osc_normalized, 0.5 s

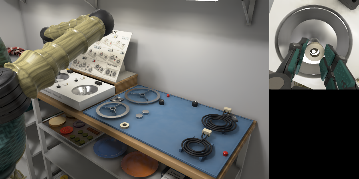R 582 354 955, 0 0 -100, 26 -97 0, 37. Base. Camera -146 -884 1444, 71 58 -41, 63 -77 0

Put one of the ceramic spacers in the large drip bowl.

[-0.010, 0.006, -0.054, 0.000, 0.000, 0.000, 0.52, 0.000, 0.000, 0.000]
